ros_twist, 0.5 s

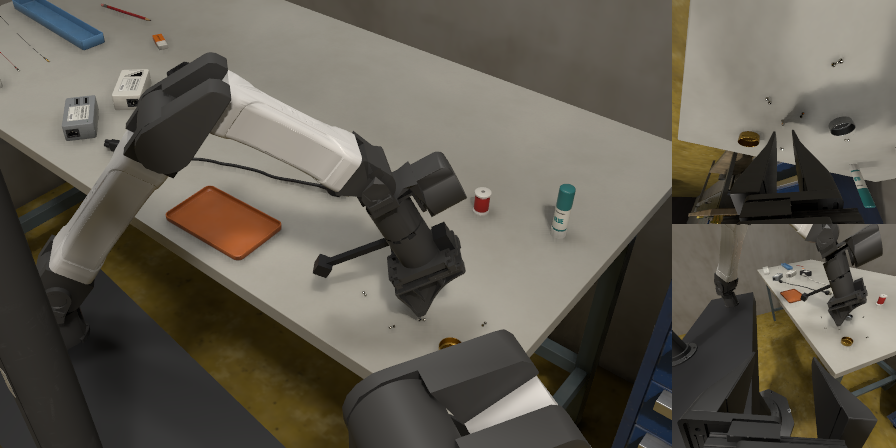R 235 -191 163, 15 92 -35, 95 -23 -20, 75. L 464 20 33, 33 -33 -89, 68 73 -2, 21. Camera -142 -481 841, 51 57 -64, 73 -68 -2

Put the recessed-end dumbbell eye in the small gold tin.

right_twist: {linear: {x: 0.000, y: 0.000, z: 0.000}, angular: {x: 0.00, y: 0.00, z: 0.00}}
right_gripper: {position: 0.075}
left_twist: {linear: {x: 0.005, y: -0.003, z: -0.011}, angular: {x: -0.04, y: -0.08, z: 0.00}}
left_gripper: {position: 0.021}
